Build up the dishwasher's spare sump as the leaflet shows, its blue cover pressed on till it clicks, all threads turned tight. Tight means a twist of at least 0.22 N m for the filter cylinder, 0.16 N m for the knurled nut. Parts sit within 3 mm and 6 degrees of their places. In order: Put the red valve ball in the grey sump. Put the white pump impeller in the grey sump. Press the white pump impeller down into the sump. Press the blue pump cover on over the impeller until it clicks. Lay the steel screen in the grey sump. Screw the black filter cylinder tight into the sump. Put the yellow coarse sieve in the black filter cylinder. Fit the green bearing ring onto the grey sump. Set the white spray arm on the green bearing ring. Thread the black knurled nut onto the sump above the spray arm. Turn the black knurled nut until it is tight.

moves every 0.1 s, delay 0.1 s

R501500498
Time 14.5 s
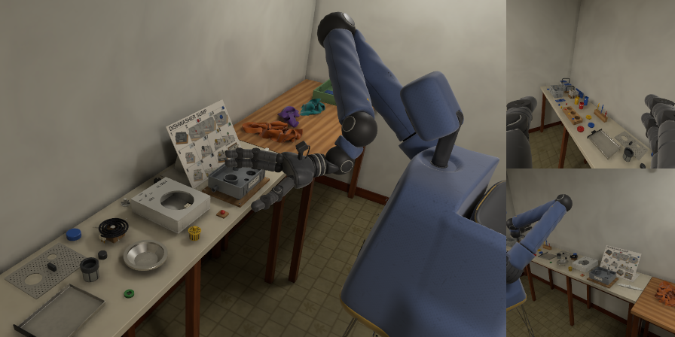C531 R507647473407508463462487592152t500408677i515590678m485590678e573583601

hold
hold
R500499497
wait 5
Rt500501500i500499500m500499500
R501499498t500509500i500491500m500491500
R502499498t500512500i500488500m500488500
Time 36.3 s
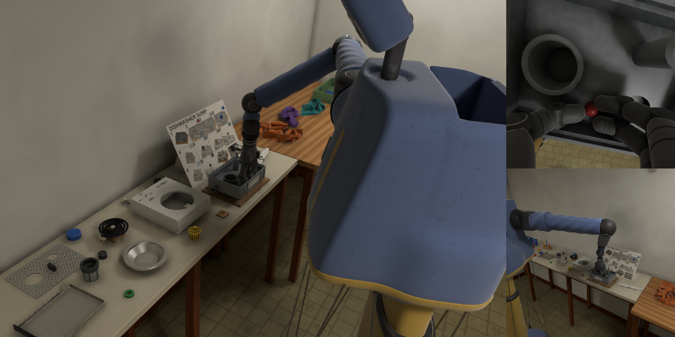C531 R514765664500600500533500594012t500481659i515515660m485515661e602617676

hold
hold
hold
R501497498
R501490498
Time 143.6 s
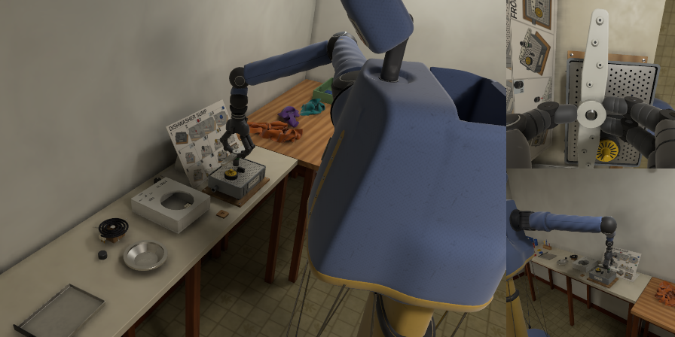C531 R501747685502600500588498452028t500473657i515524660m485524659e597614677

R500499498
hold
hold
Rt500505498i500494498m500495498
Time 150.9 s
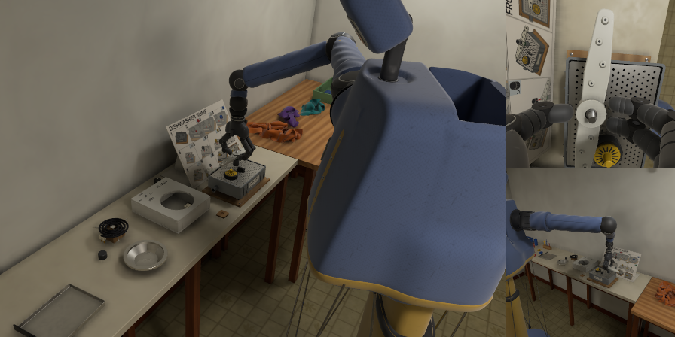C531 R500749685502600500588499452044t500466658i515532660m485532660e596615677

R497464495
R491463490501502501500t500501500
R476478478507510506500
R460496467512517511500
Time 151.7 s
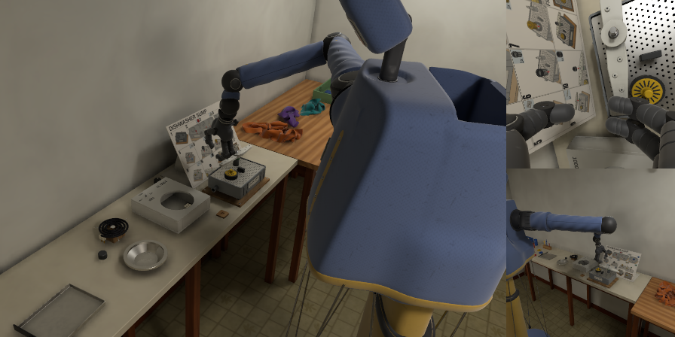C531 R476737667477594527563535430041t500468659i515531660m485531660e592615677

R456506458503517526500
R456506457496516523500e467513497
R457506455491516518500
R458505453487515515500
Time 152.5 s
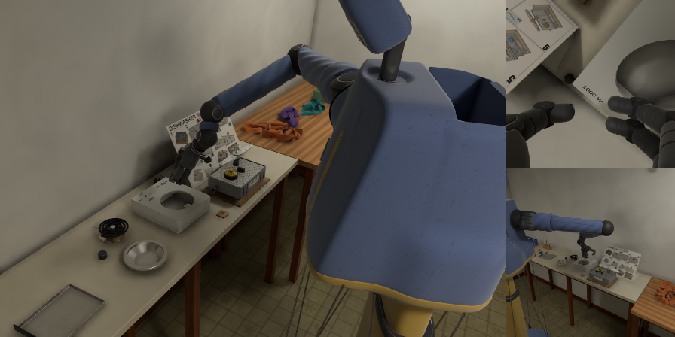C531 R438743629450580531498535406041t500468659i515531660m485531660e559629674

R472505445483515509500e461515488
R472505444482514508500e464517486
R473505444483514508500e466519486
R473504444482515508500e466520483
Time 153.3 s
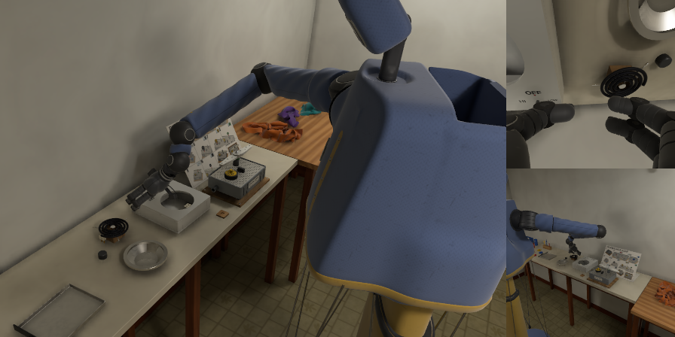C531 R413749582443581515452482414041t500468659i515531660m485531660e524645660

R471503447483516485500e442511460
R474504451485515481500e442508455
R476505455488515480500e440496451
R476506455491516480500e437485446
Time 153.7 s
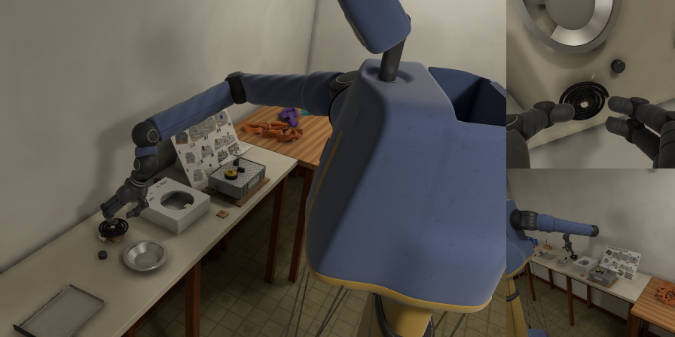C531 R400752560465593504429476434041t500468659i515531660m485531660e500651643

R478508458494516480500e438479441
R481518463496517481500e444479439
R484525472497516484500e455485443
R490527484499512490500e473498459
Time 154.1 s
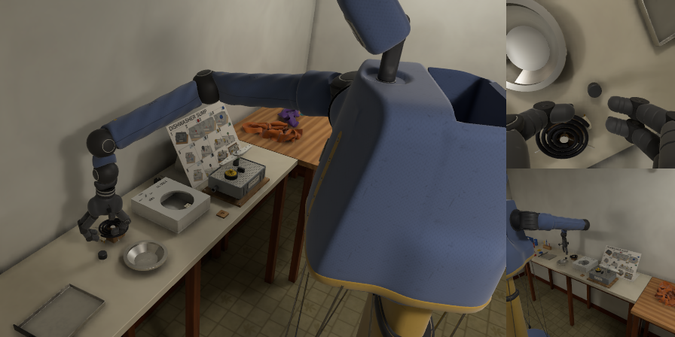C531 R391759543493600500410494456041t500468659i515531660m485531660e473643619

R496523494500507495500e488510476
R501513499e496509490
hold
R501498499500500501500
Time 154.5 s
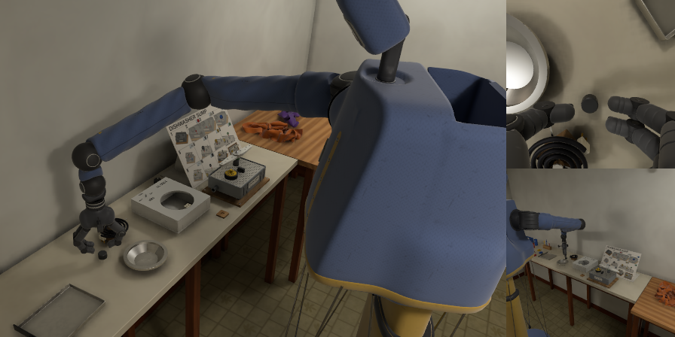C531 R389768541501600500407501464041t500468659i515531660m485531660e465643608

hold
R500500499
R500506501
R500513503
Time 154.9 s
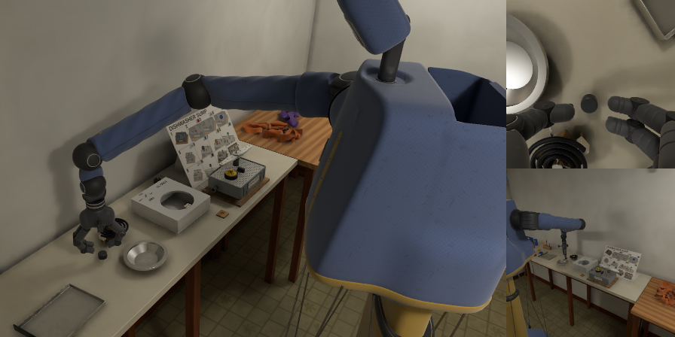C531 R389768541500600500407500464041t500468659i515531660m485531660e465643608

R500518504
R500519504500501500500
R501517501
R501511499
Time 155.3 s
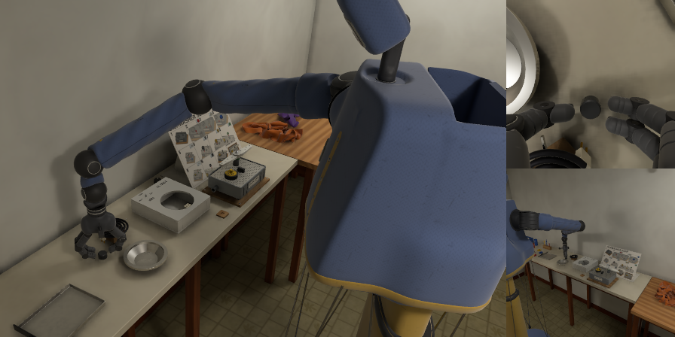C531 R389777543501600500406501465041t500468659i515531660m485531660e466648607

R501505498
hold
hold
hold
hold
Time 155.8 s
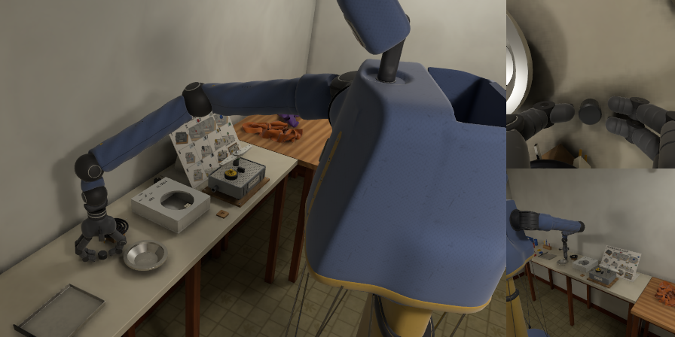C531 R389779543500600500406500465041t500468659i515531660m485531660e466650606

Rt500505500i500495500m500495500
hold
Ri500495500m500495500
Rt500503500i500495500m500495500
Ri500495500m500495500
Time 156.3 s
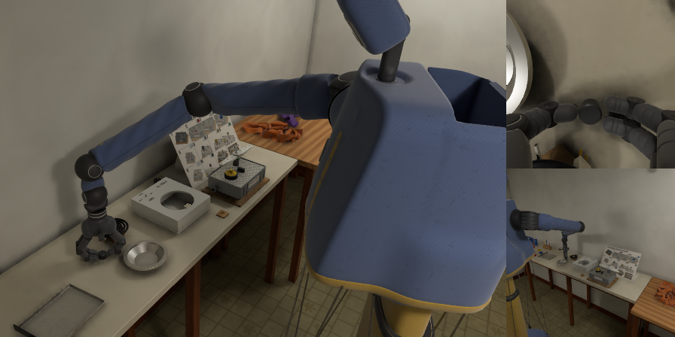C531 R389779543500600500406500465032t500472659i515527660m485527660e466650606

Rt500502500i500495500m500495500
Rt500503500i500495500m500495500
Rt500504500i500495500m500495500
Rt500504500i500495500m500495500
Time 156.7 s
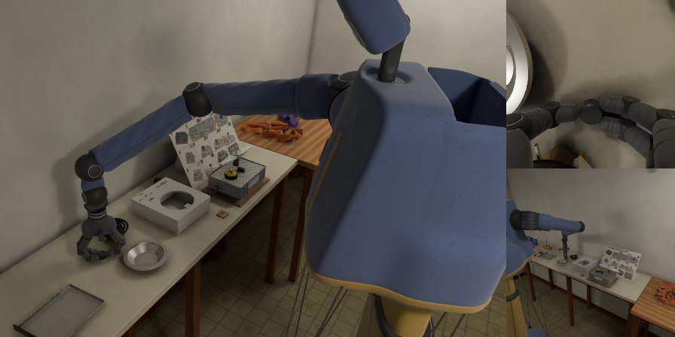C531 R389779543500600500406500465025t500474659i515521660m485521660e466650606

Rt500500499i500499500m500499500
Rt500502498i500498499m500499499
Rt500504497i500497498m500497498
Rt500506497i500496497m500496498
hold
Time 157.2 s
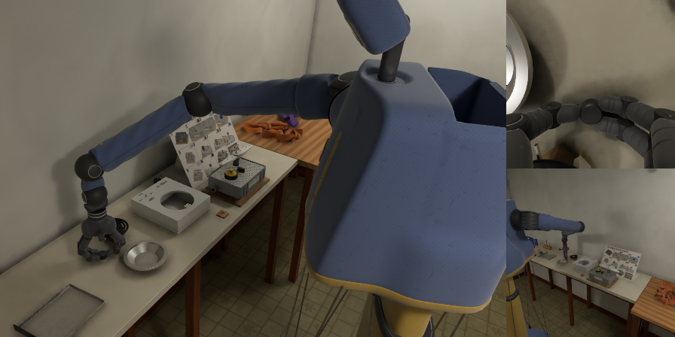C531 R389779543500600500406500465021t500476659i515519661m485519660e466650606

Rt500506498i500495498m500495498
hold
hold
R501488499m500495498
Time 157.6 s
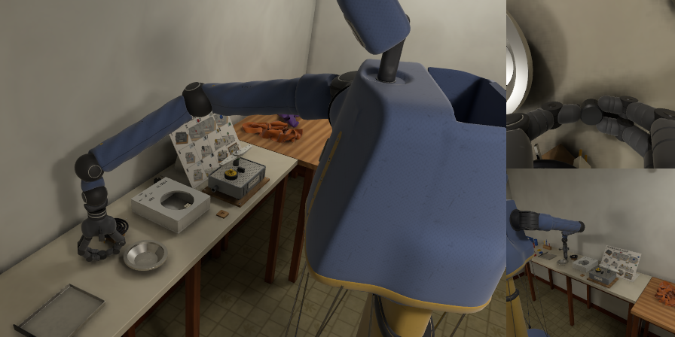C531 R389779543500600500406500465019t500477658i515519660m485519660e466650606

R502477499501499501500
R502464500501497502500e500481509
R504457503500493503500e503476516
R508450509501483508500e513470532
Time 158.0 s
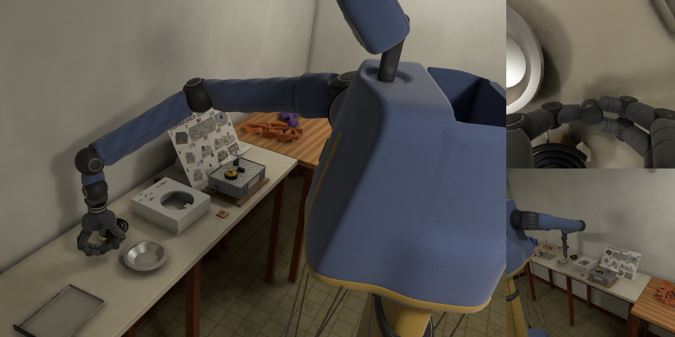C531 R389773542499600500407499464019t500477658i515519660m485519660e467645609

R514449516504474514500e524466546
R519452522506471518500
R521458526509471520500
R523465531512472520500
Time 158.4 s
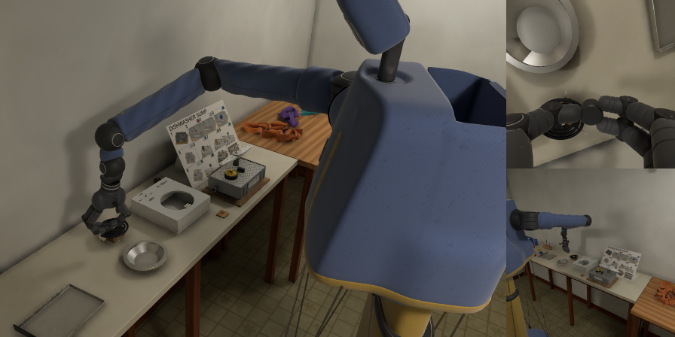C531 R393752548483599502422488439019t500477658i515519660m485519660e477631627

R524472535515474519500
R525480540518475517500e549490543
R526486544522475515500e550491541
R527491547524475508500e547492534
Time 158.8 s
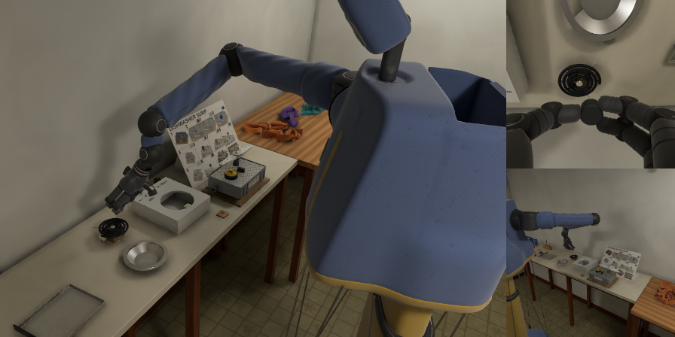C531 R404737565451587508463488408019t500477658i515519660m485519660e497623648

R527495551525475501500e546491532
R527497553526475496500e543489529
R527497553526475493500e542490524
R528496552525475491500e543489523
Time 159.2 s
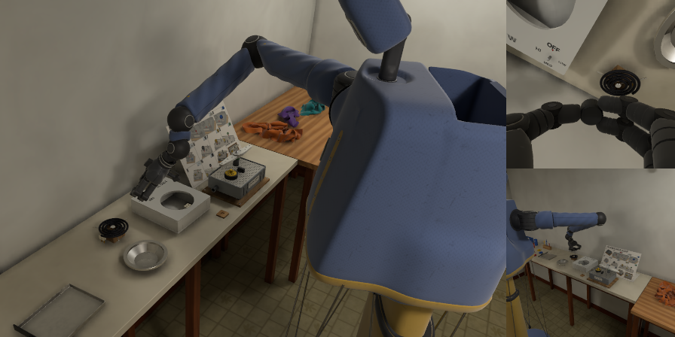C531 R415735587442580517501522402019t500477658i515519660m485518660e516619661

R528496552525476490500e542491519
R528496553525475489500e543491518
R528497552525475488500e543493515
R529497552525475488500e546496515
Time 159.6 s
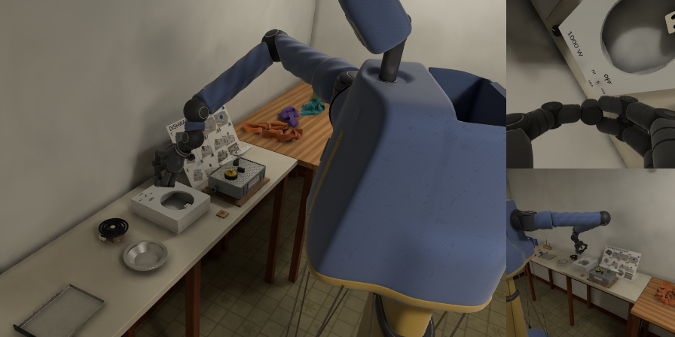C531 R426734608445580524536549420019t500477658i515519660m485519660e535614669

R529495552524475487500e546495515
R532497550523475486500
R535496549523475485500
R539496546523475484500
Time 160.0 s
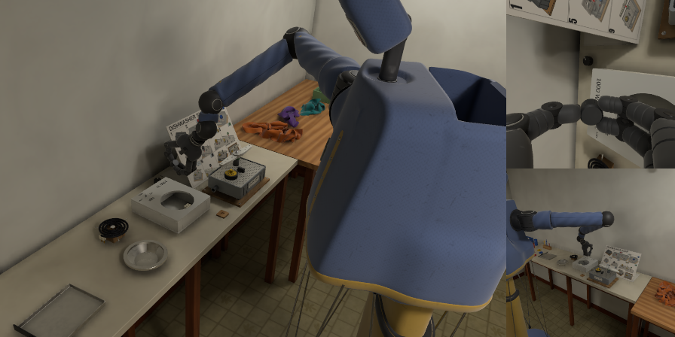C531 R441733634450580533573559467019t500477658i515519660m485519660e556612675

R540496543521475483500
R542496541519475481500
R543496538516476479500
R543496534509476476500
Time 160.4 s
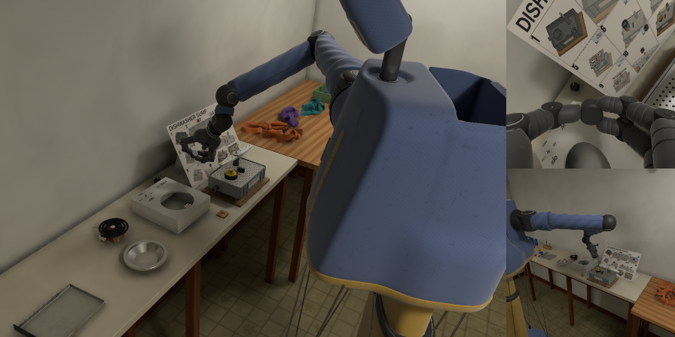C531 R458732653457581539590541515019t500477658i515519660m485519660e579615677

R541496532503476473500
R539495530497476473500
R539495530493476473500
R540496530490475475500
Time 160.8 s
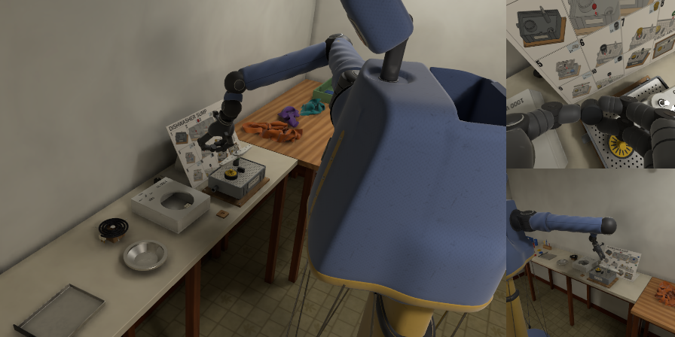C531 R477731667475592531586506551019t500477658i515519660m485519660e595617677

R539497529488474478500
R538501528488473482500
R535506526489474486500
R523514517493483491500
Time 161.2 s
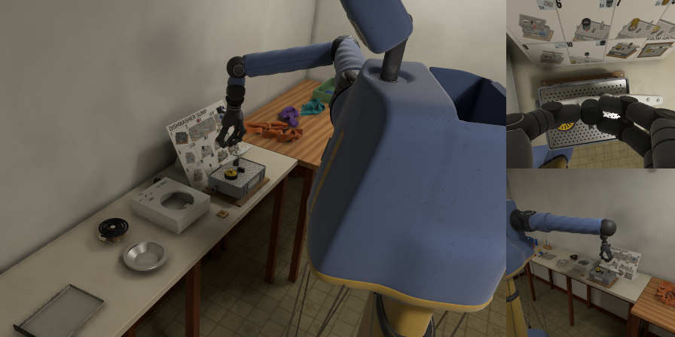C531 R495731680497600509559494580019t500477658i515519660m485519660e601617676

R511519507497491496500
R503513501t500504499i500494498m500494497
hold
R501498498
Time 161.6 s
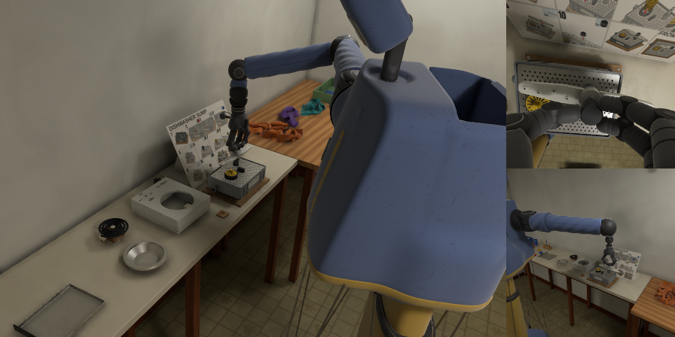C531 R501738685504600502544497590019t500477658i515518660m485518660e600617676

R501498498500500500500
hold
R500499499500499500500
R500500499500495500500
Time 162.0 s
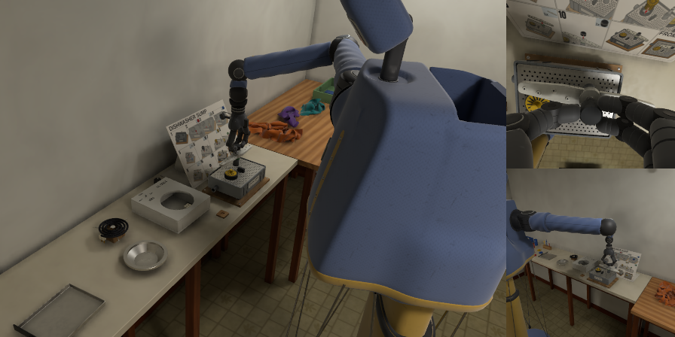C531 R501738685504600502544497590019t500477659i515518660m485518660e600617676

R501502499500491501500
R501504499500492501500
R501505498500495500500
R501506498
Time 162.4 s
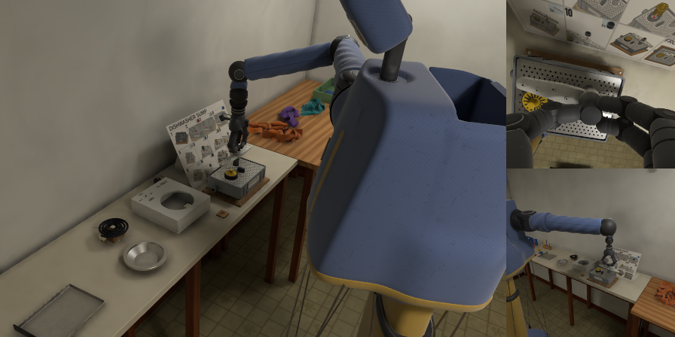C531 R501740685503600502535497594019t500477659i515518660m485518660e600617676

R501506499
hold
hold
R501499498500514501500t500506498
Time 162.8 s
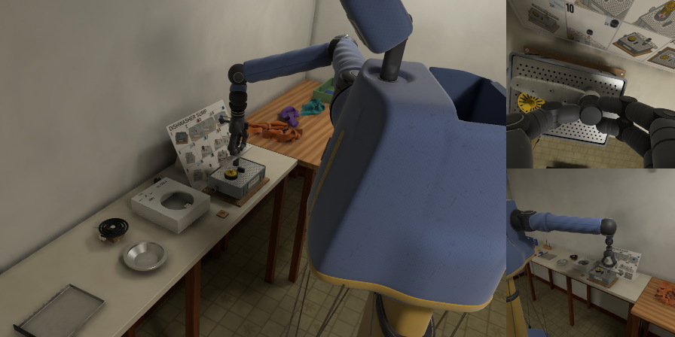C531 R501742685504600502533497594019t500477658i515518660m485518659e599617676

R501499498500528500500t500507497i500494497m500493497
R502499498500539500500i500493497
R501499498500545500500
R502499498500548500500
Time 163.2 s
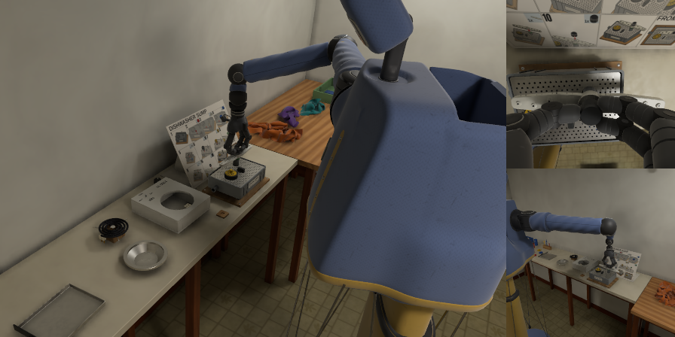C531 R501742685504600501564497577019t500477658i515518660m485518659e598617677

R502499498500549500500
R502499498500549500500e501502499
R502499498500548500500
R502499497500548500500
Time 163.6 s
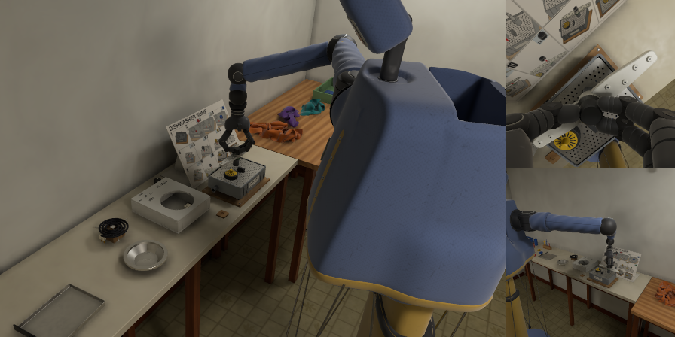C531 R501743685504600498599496515018t500477658i515518660m485518659e598617677

R502499497500549500500
R502499497500549501500
R502499497500548500500
R502499497500548500500
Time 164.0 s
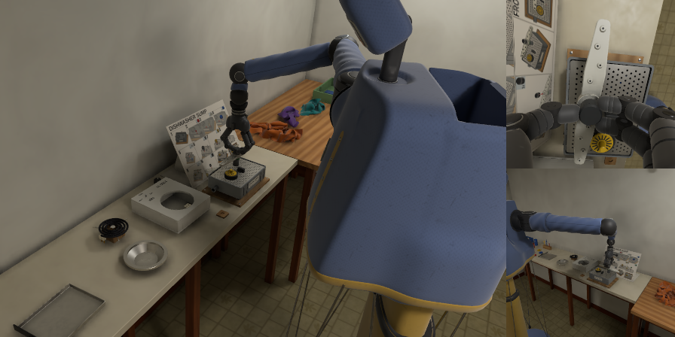C531 R501743685502600496584496446018t500476658i515517660m485517659e600617676

R501499497501549500500
R501499497501549500500
R501499497500548500500
R501499497500549500500
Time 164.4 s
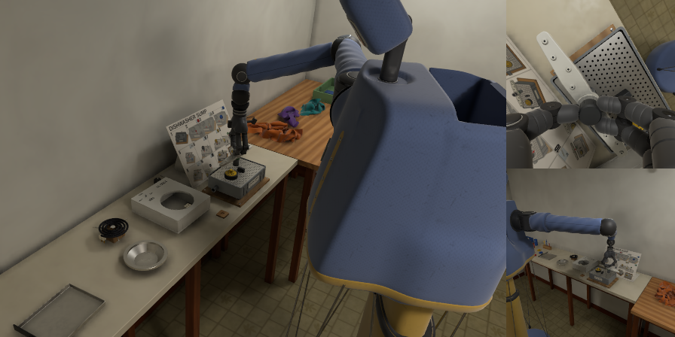C531 R501743685500600496536496407018t500476658i515517660m485517659e602616676

R501499497500549500500
R501499497500549500500
R501499497501548500500
R501499497501547500500
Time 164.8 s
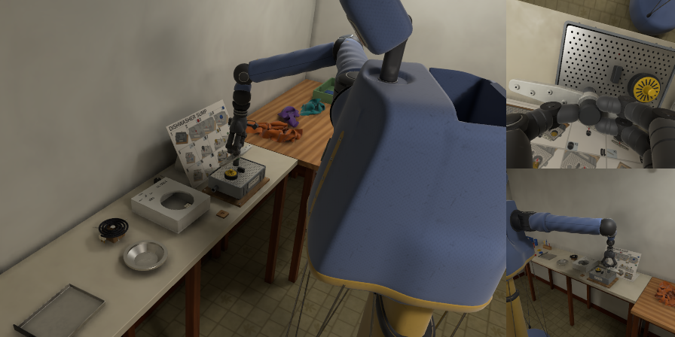C531 R501743685497600497458496410018t500476658i515516660m485517659e603616676

R501499497500546500500
R501499497500546500500
R501499497500546500500
R501499497500547500500
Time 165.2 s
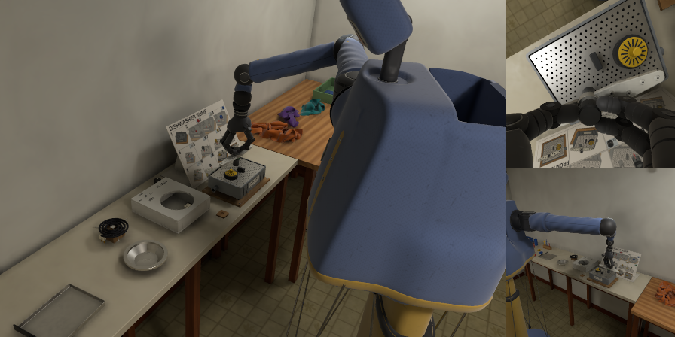C531 R501743685497600500409497458018t500476658i515517660m485517659e604616676

R501499497500547500500
R501499497500547500500
R501499497500546500500
R501499497500546499500
